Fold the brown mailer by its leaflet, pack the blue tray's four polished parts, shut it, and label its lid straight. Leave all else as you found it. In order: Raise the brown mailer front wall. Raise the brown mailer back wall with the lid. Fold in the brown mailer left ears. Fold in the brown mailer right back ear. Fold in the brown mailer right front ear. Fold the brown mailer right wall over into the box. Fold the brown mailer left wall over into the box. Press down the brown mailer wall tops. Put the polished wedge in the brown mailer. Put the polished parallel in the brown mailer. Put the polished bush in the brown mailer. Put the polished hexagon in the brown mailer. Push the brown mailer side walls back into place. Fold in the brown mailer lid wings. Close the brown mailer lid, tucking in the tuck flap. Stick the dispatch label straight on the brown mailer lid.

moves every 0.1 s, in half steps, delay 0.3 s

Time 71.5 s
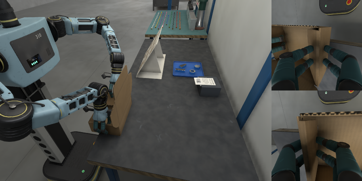C538 R452655367496598482522519596002t519486629i519504623m481504624r481486629e411578318 L462645420491589455518546587028t519526629i519482628m481480629r481525629e440568511

L501518506517500497500t500491498i500516498m500515498r500488498
L501516506517500497500i500516497
L501514506514500497500i500510498
L500512504512500498500
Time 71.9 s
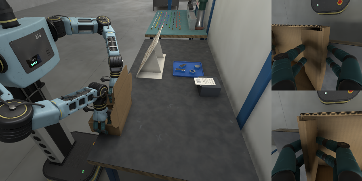C538 R452655367496598482522518596002t519486629i519504624m481504624r481486629e411578318 L462649419493594466520534592046t519530632i519468632m481468631r481530632e444567504

L501512506510500497500t500497500i500506499m500507499r500495499
L501512506509500500500t500494499i500511497m500511497r500491498
L501510506508500498500t500493499i500512497m500512497r500490498
L501510506508500498500t500493499i500513497m500513497r500489498
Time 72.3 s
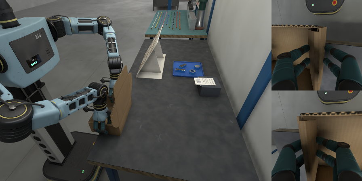C538 R452654367496598482522518596002t519486629i519504624m481504624r481486629e411578318 L462651420495596474520527594032t519525630i519477630m481477630r481524630e445566501

L501508506506500499500t500493499i500512497m500512497r500489497
L500508509503500501500i500514496m500514496r500488497
L500508509497500502500t500493498i500516495m500516495r500487496
L501508511489500504500i500517494m500518494r500487496
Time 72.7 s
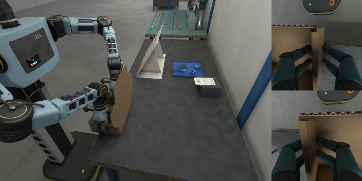C538 R452654367496598482522518596002t519486629i519504624m481504624r481486629e411578318 L463652421496597478520523595021t519519630i519482629m481482629r481519629e446566500

L501508511482500505500t500493497i500518493m500518493r500486495
L501508513478500506500t500492497i500519492m500520492r500485494
L502506515475500505500i500521491m500521491r500484494
L501506513475500505500t500492497i500523490m500523490r500484493
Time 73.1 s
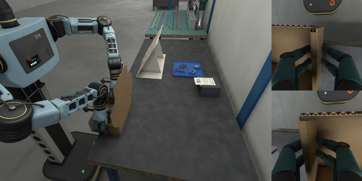C538 R452654367496598482522518596002t519486629i519504624m481504624r481486629e411578318 L463652421495597475520526595019t519518629i519482630m481482630r481517629e445567501

L502506512475500505500t500492497i500525488m500525488r500484493
L502504512478500506500t500492497i500527487m500527487r500483493
L501504511478500506500t500492497i500528486m500529486r500483493
L501502511481500504500t500491497i500530485m500530485r500482493
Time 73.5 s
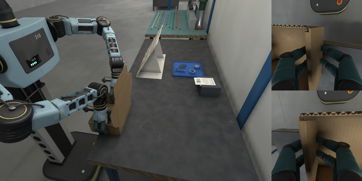C538 R452654367496598482522518596002t519486629i519504624m481504624r481486629e411578318 L463653422493592463519538590018t519516628i519481630m481481630r481515628e442569506

L502502508484500504500t500491497m500529484r500482492
Lt500491497r500481492
L502500503494500501500t500488496i500524486m500525486r500478490
L502498503496500500500t500487495i500526485m500526485r500477489
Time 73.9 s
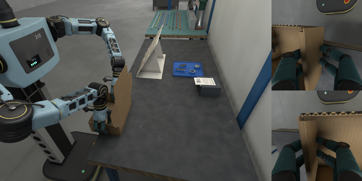C538 R452654367496598482522518596002t519486629i519504624m481504624r481486629e411578318 L463653422491588453518548586011t519514628i519486629m481486629r481513628e439571510

Lt500487495i500527484m500527484
Li500529482m500529482r500476488
Lt500487494i500530480m500530480r500475487
L501500502500500500500t500486494i500531479m500531479r500474486
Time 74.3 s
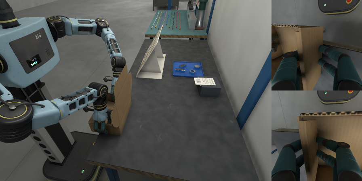C538 R452654367496598482522518596002t519486629i519504624m481504624r481486629e411578318 L463653423490586451518550585006t519511627i519489629m481489629r481511627e438571511

L500502500511500499500t500485493i500532478m500532478r500473485e510488490
L499504498522500494500i500533477m500533477r500473484
L501508497531500494500t500484493i500533476m500534476r500472483
L500510496537502493500t500484492i500534475m500535474r500471482
L500514496539502492500
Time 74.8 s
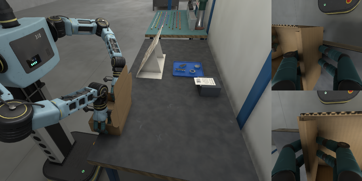C538 R452654367496598482522518596002t519486629i519504624m481504624r481486629e411578318 L463653423490587452518549585005t519511627i519489629m481489629r481510627e439571511

L500516496541500491500t500483491i500534474m500535473r500470480
L500520496542500493500
L501522497540500494500t500481489i500532477m500532477r500469478e530490431
L501522497529500495500
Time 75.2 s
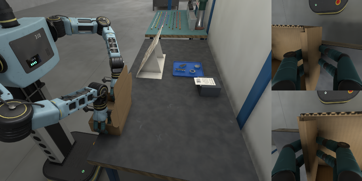C538 R452654367497598482522518596002t519486629i519504624m481504624r481487629e411578318 L463653423494595468520532593003t519511627i519491628m481491628r481510628e443568505

hold
hold
hold
Li500530479m500530479
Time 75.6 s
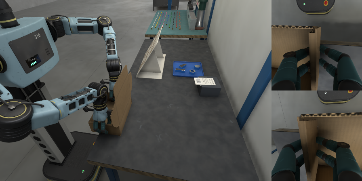C538 R452654367497598482522518596002t519486629i519504624m481505624r481487629e411578318 L463654422498599488520512597003t519511628i519492627m481492627r481511628e448565495

hold
R496516497504500503500t500521489i500479488m500480488r500534478 L502520503t500482490i500527482m500528482r500470481
R497512495515500498500t500516493i500486494m500487494r500527485 L502514503t500487494i500521489m500521489r500477488
R496508493529500495500t500512495i500490497m500491497r500522489 L502508503t500491496i500516492m500516492r500482491
R496504493540500494500t500510496i500493498m500494498r500518491 L502502503t500493498i500513495m500513495r500485494
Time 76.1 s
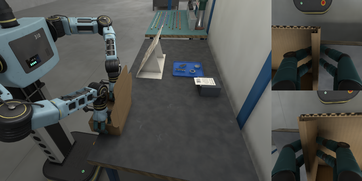C538 R452654367497598482522518596002t519486629i519504624m481505624r481487629e411578318 L463654422499600491520509598002t519512628i519493626m481493626r481511628e448565493

R495502491543500492500t500508497i500495499m500496499r500516493 L501498502t500495498i500510496m500511496r500488495
R496502493534500495500t500506498i500496499m500497500r500513495 L501498502t500496499i500509497m500509497r500489496
Rt500505499i500496499m500497500r500511496 Li500508497m500508497r500490496
Rt500503499m500495498r500509496 Lt500497499i500507498m500507498r500491497
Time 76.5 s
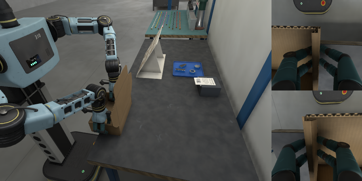C538 R451654367499600494522507597004t519486629i519506625m481506625r481487629e407578313 L463653422499600491520509598004t519512628i519492627m481492627r481512628e448565494

Ri500494498m500495498r500507498 L499500503i500506498m500506498r500492497
Rt500502500 Li500505498
Ri500494498r500506498 L499500503t500497499m500506498r500493497
Rt500502500i500495498m500496499 Li500505498
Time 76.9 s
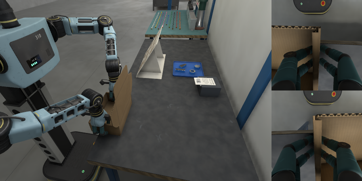C538 R451654367501600508522492597005t519487629i519509627m481509627r481488629e401578308 L463653422498600492520509598005t519513629i519492628m481491628r481513629e448564494

Rt500502499m500496498 Lt500498499m500505498 B502504496
Rr500506498 B506512490
Lr500494497 B510521482
Rt500501499 B514528475
Rr500505498 B518536469
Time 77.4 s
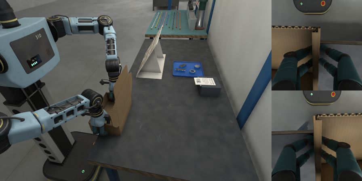C538 R451654367502600508522491597006t519487630i519509627m481509627r481487629e401578308 L463653422499600492521508597006t519513629i519491628m481491628r481513629e449564494

Lr500494498 B521543463
B525549457
Rt500501500r500505499 B528553453
Ri500494497 B530557449
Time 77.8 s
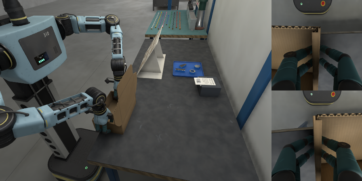C538 R456654370502600508529491595006t519486629i519509627m481509627r481487629e402578315 L471653425498600492527508596006t519514629i519491628m481491628r481513629e462564497

B532561447
B533563445
B533563444
B533562444
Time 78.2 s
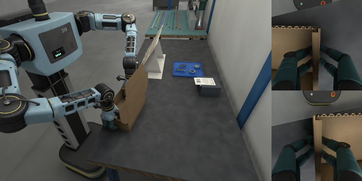C538 R464654375503600508542491590006t519486629i519509627m481509627r481487630e403578328 L487653427497600492540509591006t519514629i519491628m481491628r481513629e488564501

Rr500504499 B532561446
Rm500495498 B530558449
B528554452
B526549457
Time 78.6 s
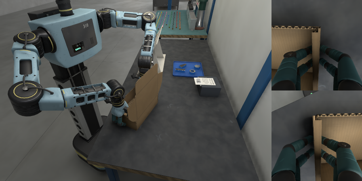C538 R476654381504600507556492582006t519486629i519508627m481509627r481487630e408578344 L507653428495600493555509583006t519514629i519491628m481491628r481513629e520564500

B523544462
Lt500498500 B519537468
Ri500494497 B514530474
B510522481
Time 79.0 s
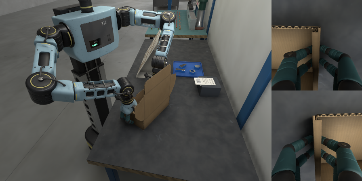C538 R487654383505600506567492574006t519486629i519508627m481509627r481487630e414578356 L524653426494600493566509575006t519513629i519491628m481491628r481513629e547564495

Rt500501500 B506514488
hold
hold
R497500499 L497498499 B500500500
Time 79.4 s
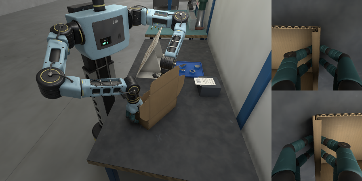C538 R493654384506600506573492568006t519486629i519508627m481509627r481487630e418578363 L534653424494600494572509569006t519513629i519491628m481491628r481513629e562564491

hold
Lt500498499
hold
hold
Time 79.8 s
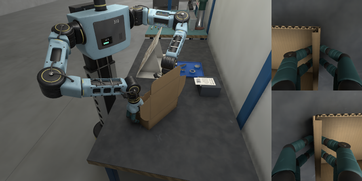C538 R493654384506600506573492567006t519486629i519508627m481509627r481487630e419578364 L534653424494600494572509569006t519514629i519491628m481491628r481513629e563564491

hold
R497500502501500497500t500501500i500496499m500497499r500503499 L498500501498500501500i500503499m500504499r500496499
R497500502503500496500t500501500i500499500m500499500r500501500 L498500501497500504500t500499500i500501500m500501500r500499500
R497502502504500495500t500498500i500502500m500502500r500498500 L499500503496500505500t500502500i500498500m500498500r500501500
R498502501504500495500t500496500i500503500m500503500r500496500 L499500503496500505500t500504500i500496500m500496500r500504500
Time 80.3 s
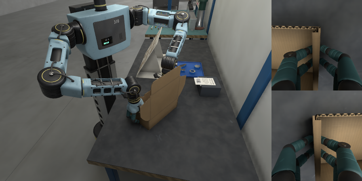C538 R494654384506600506574492567007t519486630i519508627m481509627r481487630e419578364 L535653423494600494572509569006t519514629i519491628m481491628r481513629e563564491

R498502501504500495500t500492500i500508501m500507501r500491500 L499502503496500505500t500507500i500491500m500491500r500507500
R497498499504500495500t500481501i500525503m500522503r500480501 L499498503496500505500t500519502i500475502m500475502r500521501
R497484499504500495500i500523503m500522503 L500486500
R499464498504500495500t500488501 L502466499497502502500t500513501i500483502m500483502
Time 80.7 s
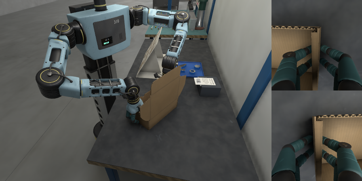C538 R493654384508599508573489567012t519483630i519511627m481511627r481484630e417578364 L535653423492599492572512568011t519516629i519489628m481488628r481515630e564565492

R500428496504500495500m500510501r500493500 L504432495497502502500i500492501
R494402490503500494500t500498500i500504501 L512404498496504505500t500503500
R475406475 L532410516
R456432458 L548438537497502504500i500499500m500499500e511470560
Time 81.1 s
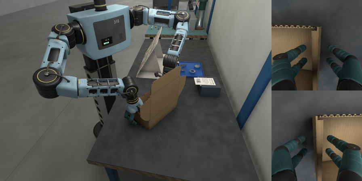C538 R493651384511599510573485567051t519466631i519533630m481532630r481466631e415578364 L535650423490599490572514568051t519534631i519467631m481466631r481534631e564564494

R456478458 L545482539
R467518470m500501500 L533520530
R482540485 L518540515
R492544493 L508544507
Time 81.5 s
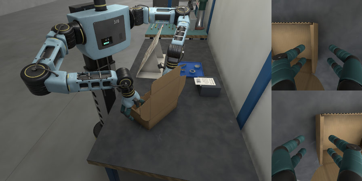C538 R490638380513598511573483566055t519464631i519536631m481535631r481464631e409572362 L540638426488599488573517567055t519536631i519465631m481465631r481535631e566559501

R495534498 L502534503
R497530499 L502528503
R499508498m500497501e506496499 L501508502
R494486494t500505500i500492501m500494501r500505500 L502486503i500504501m500503501
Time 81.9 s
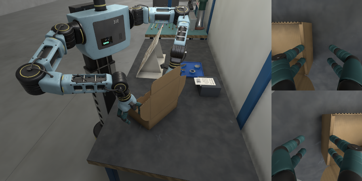C538 R487641377515598512572481566058t519464631i519538631m481538630r481464631e405573363 L543641428487598487573519566057t519536631i519462630m481462631r481535631e566560504

R475458475495500507500i500488501m500493501 L505444509505496497500i500504502m500504502
R449436453493500508500t500505500m500495500r500505500 L512408525505488497500t500498500i500506501m500505501r500499500
R416432428491500509500t500504500i500495500m500501500r500505500 L528406571507468496500t500496500i500505500m500505500r500494500
R396446416490498510500t500501500i500498500m500498500r500502500 L550434621510448497500t500492499i500509499m500510499r500488499
